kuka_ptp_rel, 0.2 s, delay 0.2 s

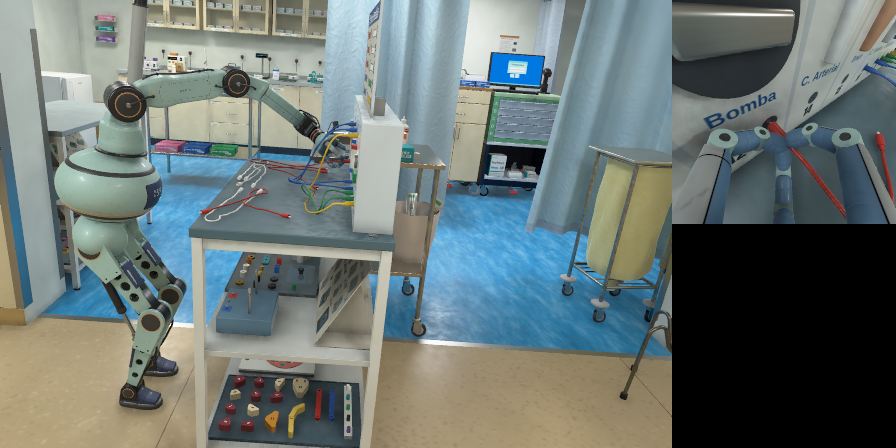R joints -31 66 51 -80 68 -129, 713 192 930, 65 -64 -41, -76 -54 -35, 2, tips 0 -6 129, 9 5 133, -9 5 133. Torso joints 274. Base. Camera 658 -1708 1336, 2 94 -33, 100 0 7

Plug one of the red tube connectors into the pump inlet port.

PTP_REL {A1 0.14, A2 0.44, A3 -0.94, A4 0.17, A5 -0.30, A6 -0.69}
GRIP(0.0)
